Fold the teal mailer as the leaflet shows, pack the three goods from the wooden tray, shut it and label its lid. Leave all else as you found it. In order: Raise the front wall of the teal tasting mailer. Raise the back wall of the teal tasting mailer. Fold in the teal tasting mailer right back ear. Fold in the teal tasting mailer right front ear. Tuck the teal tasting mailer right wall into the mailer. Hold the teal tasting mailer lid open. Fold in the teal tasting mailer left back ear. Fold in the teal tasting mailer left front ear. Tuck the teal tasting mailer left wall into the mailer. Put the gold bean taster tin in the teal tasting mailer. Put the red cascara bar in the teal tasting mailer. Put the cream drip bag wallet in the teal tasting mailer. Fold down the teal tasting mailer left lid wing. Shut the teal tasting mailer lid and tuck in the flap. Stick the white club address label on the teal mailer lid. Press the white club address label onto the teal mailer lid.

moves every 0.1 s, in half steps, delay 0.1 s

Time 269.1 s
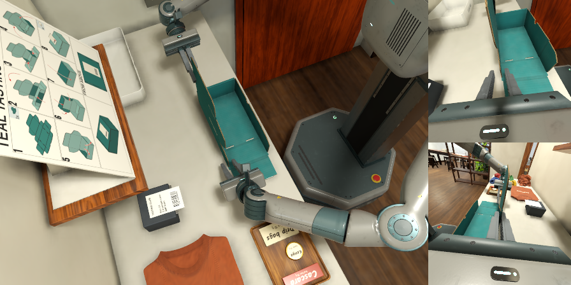C563 R468724425537534413408500461006e514695531 L493758358470565570592500539030e593691291

hold
hold
L497500497
L500498500
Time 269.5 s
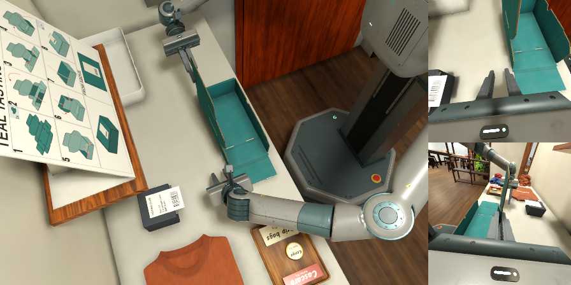C563 R468724424537534413408500461006e514695531 L485759351475574562592499538030e584686295

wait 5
L502500501
hold
hold
L488506526
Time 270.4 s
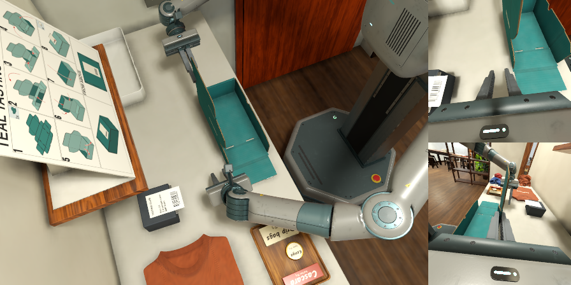C563 R468724425537534413408500461006e514695531 L484759351475574562592500538030e583686296

L475512553
L471514576502500501500
L478512577503500503515
L501508559e488510516
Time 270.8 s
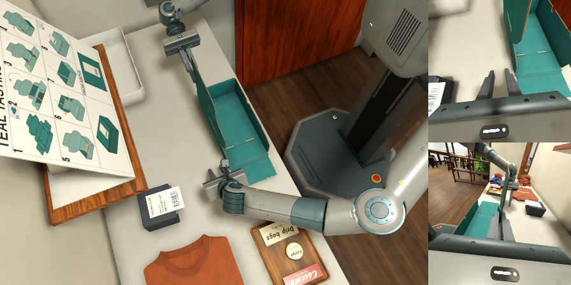C563 R468724425537534413408500461006e514695531 L481760357475574562593500538030e579688300

L524504542505500504536e510508495
L542500540512500505500e530516481
L549498551517500507514
L539500574528500511500
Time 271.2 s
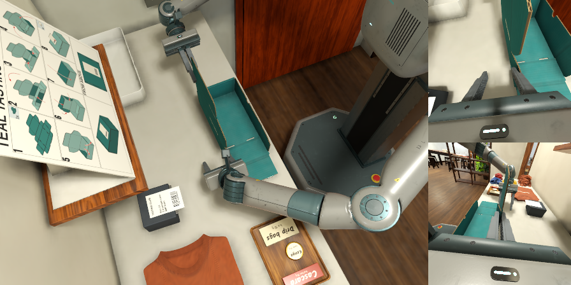C563 R468724425537534414408500460006e514695530 L483761366473572564592501538070e580689300

L521498588533500513500
L496498592536500513500
L478498582533500513488
L475498558523500510500
